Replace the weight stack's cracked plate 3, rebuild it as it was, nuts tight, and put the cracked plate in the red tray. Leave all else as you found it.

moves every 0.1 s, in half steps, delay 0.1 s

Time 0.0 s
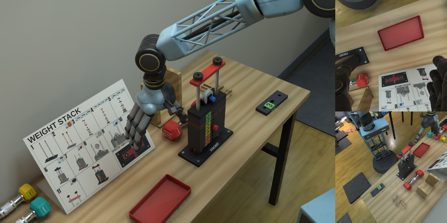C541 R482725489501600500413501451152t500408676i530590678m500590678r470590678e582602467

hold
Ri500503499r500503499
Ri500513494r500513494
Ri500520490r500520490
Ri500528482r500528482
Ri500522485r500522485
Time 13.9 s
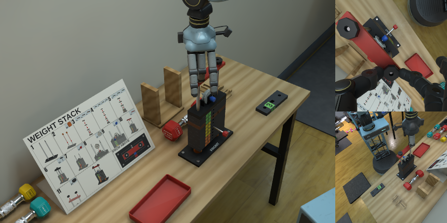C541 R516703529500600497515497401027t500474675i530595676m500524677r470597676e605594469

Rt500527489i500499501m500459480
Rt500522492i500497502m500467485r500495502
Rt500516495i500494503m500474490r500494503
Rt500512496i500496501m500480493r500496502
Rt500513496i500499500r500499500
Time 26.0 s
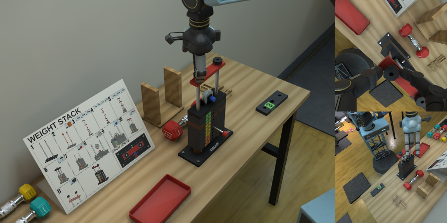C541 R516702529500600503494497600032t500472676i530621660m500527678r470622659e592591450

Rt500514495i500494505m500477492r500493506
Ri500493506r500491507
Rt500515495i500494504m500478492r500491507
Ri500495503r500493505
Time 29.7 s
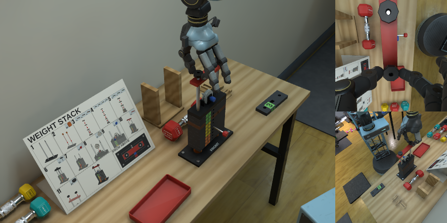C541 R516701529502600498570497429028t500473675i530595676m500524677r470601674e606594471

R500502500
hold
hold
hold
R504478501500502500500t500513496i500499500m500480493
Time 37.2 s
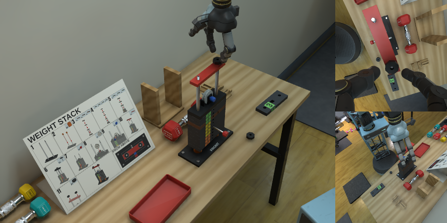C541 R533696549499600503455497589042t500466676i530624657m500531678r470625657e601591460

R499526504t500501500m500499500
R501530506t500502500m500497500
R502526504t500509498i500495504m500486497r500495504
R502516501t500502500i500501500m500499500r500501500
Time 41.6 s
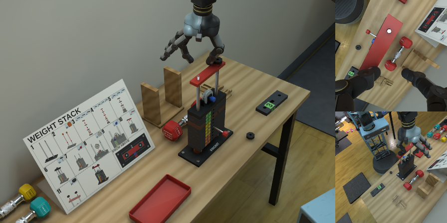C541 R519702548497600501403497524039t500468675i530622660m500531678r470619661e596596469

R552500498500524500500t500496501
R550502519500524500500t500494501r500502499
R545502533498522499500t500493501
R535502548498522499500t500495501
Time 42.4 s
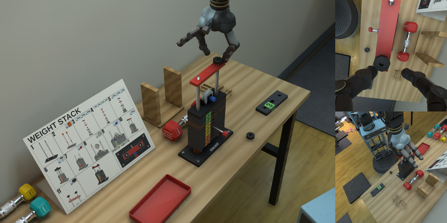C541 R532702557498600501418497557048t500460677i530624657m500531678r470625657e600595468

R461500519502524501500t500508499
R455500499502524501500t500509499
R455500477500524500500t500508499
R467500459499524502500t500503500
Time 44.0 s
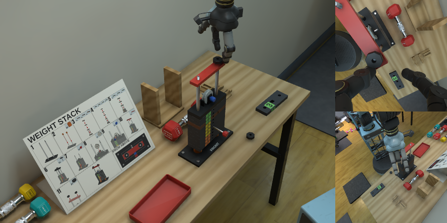C541 R537701561499600503474497597051t500457677i530624657m500531678r470624657e597595466

R455502513500526500500t500510498
R448502487500526500500t500506499
R460502473500526500500
R482502462500524500500t500496502
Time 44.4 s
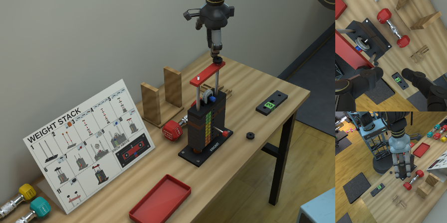C541 R528701562500600503494497600034t500474674i530624657m500531678r470624657e591598468

R499502458500524500500t500493502
R516502455500524500500t500490503
R532502459500524500500t500487503
R549502473500522500500t500487503
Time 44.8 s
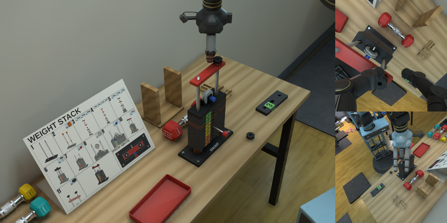C541 R528701555500600503510497599036t500472675i530624657m500531678r470624657e591596463

R556504489500520500500t500491502
R534502496498512499500
Rt500501500
R498500499501500498500t500504499
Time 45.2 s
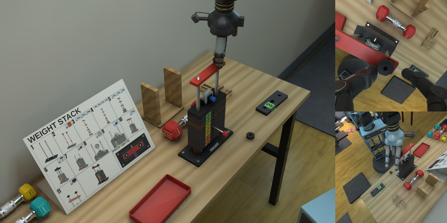C541 R537701552500600503523497597048t500460677i530624657m500531678r470624657e596592459

Rt500505499
R501498498500500500500t500505499
R503500502500502500500t500505499
R519500511500510500500t500505499
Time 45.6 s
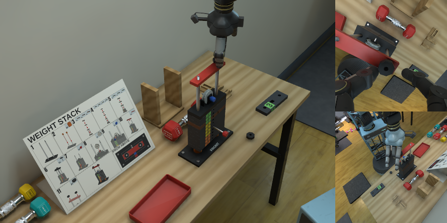C541 R536702552501600503523497597045t500463677i530624657m500531678r470624657e596592459

R533498519500518500500
R534498532500522500500t500506498
R522500543500524500500t500508498
R500500546500526500500t500510498
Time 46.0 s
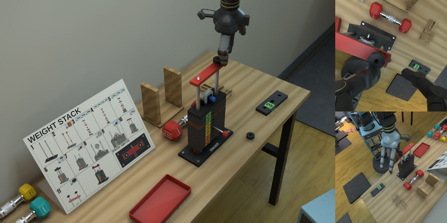C541 R543701557502600503537497593046t500462676i530624657m500531678r470624657e596593461

R479500542502526501500t500510498e468522519
R462500525500526500500
R459502504500526500500
R463502487500526500500t500497501
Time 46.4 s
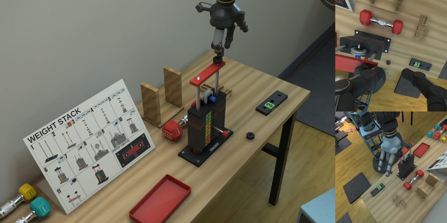C541 R539701563502600502551497586034t500474674i530624657m500531678r470624657e591596464

R470500473500524500500t500494502
R480502458500524500500t500492502
R494502448500524500500t500488503
R512502443500522500500t500485504
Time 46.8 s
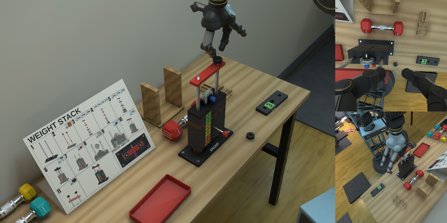C541 R532701558502600503568497573031t500477673i530624657m500531678r470624657e588596460

R533504443498522499500t500483504
R549504466498522499500t500491502
R547502488498522499500t500495501
R542500499498522499500t500499500
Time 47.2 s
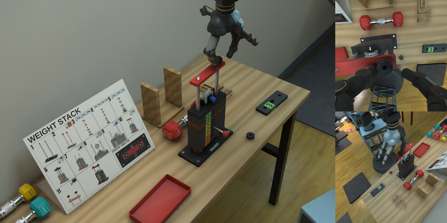C541 R540701549502600502580497560050t500458677i530624657m500531678r470624657e593592454

R540498512500524500500t500503500
R532500528500524500500t500506499
R520500542500524500500t500510499
R500500553501526498500t500515498
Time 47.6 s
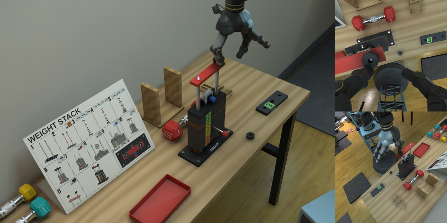C541 R546701550503600500587498549057t500450678i530624657m500531678r470624657e594592454

R485500562503532499500t500520497
R468500563504538501500t500524496
R503508509498498499500t500521496m500510500 B500500500
Rt500527496i500501499
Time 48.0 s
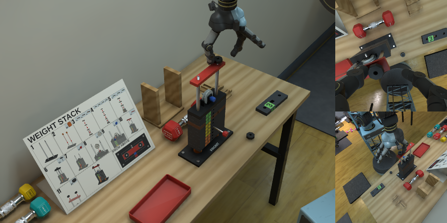C541 R539701555503600500592497540063t500445677i530624657m500531678r470624657e590595457

Rt500527495m500508500
Rt500527495
Rt500522495
R503498517t500519496
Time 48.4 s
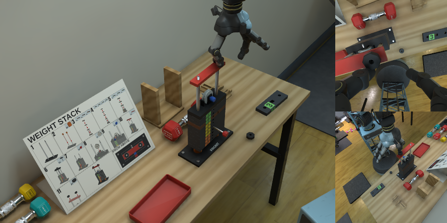C541 R544702549504600497587498549059t500458675i530625657m500540678r470624657e593593455

R502498516t500514497
R496498509t500506499
R494500501t500497502
R498500499t500491503
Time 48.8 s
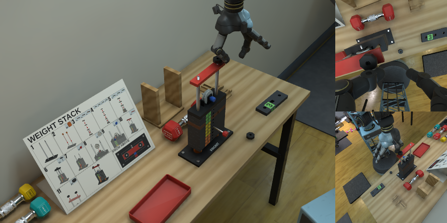C541 R545702550504600498588498547041t500476671i530625657m500540678r470624657e593593455

Rt500487504
Rt500484504
Rt500482504
R494502501t500480503
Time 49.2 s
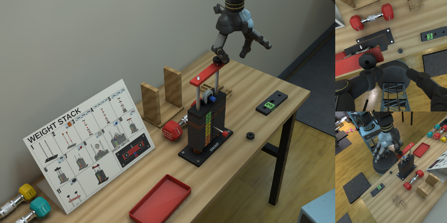C541 R546701550504600498589498546045t500472673i530625657m500540678r470624657e593592455

Rt500479503
Rt500478503
Rt500478502
Rt500480502
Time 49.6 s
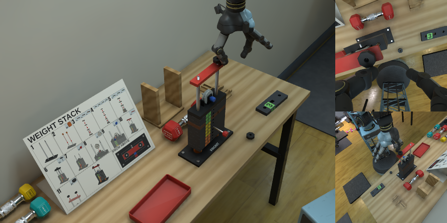C541 R546701549503600498588498547061t500456676i530625657m500540678r470624657e594592455

Rt500486500
Rt500493500
Rt500499500
Rt500503500
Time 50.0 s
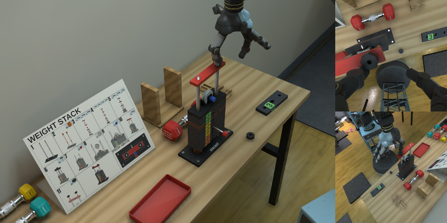C541 R545702550503600498588498547073t500444676i530625657m500540678r470624657e593592455

Rt500506500
Rt500509500
Rt500510500
Rt500512500
Rt500513500
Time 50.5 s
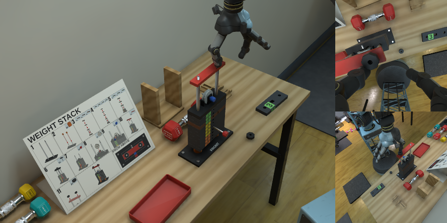C541 R545702549503600498588498547070t500447676i530625657m500540678r470624657e593592455

Rt500514499
Rt500514499
Rt500513499
Rt500513498
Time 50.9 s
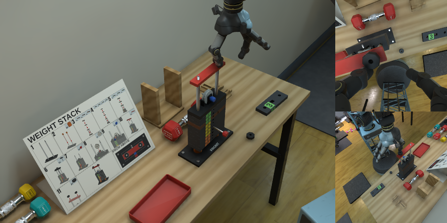C541 R545702549503600498588498547064t500454676i530625657m500540678r470624657e593592455

hold
Rt500511498
hold
Rt500507499
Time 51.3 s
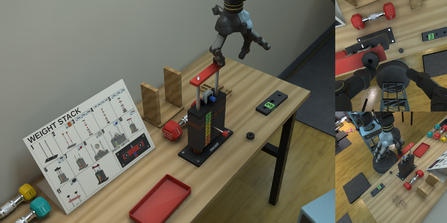C541 R545702549504600498588498548057t500460676i530625657m500540678r470624657e593592455

Rt500505499
R501498510t500505500m500499500
R506490506m500496500
R512480503m500495500
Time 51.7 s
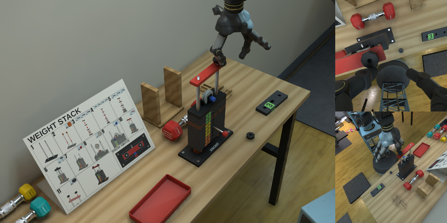C541 R545702549504600498588498548055t500462675i530625657m500540678r470624657e593592455

R506472502500516500500t500503500m500495500
R493472500500532500500m500495500
R478482500503544499500m500499500
R476494500501552498500t500505499i500498502m500493498r500499501
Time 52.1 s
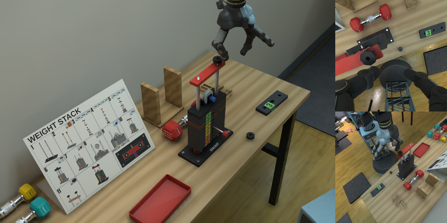C541 R546697549503600498593498537046t500466676i530625657m500535678r470624657e595591453

R476502500500556500500t500500501i500500501m500499500r500500499
R474504502502556501500t500501500m500498500
R476502500503556499500t500498500r500501499
R476500500501556498500t500499500r500505496
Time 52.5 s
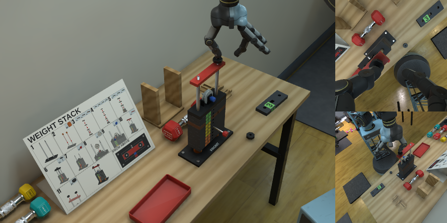C541 R541696549503600498600497497042t500467676i530625657m500532678r470622660e590593452

R474502502500556500500r500505496
R474502502502554501500i500501499r500503497
R481502499503546499500
R484500499501536498500
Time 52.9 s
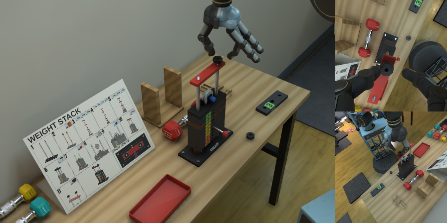C541 R535697550503600498590497456042t500467676i530624658m500532678r470625657e584596452

R492500502500520500500i500502498
Rr500503497
hold
hold
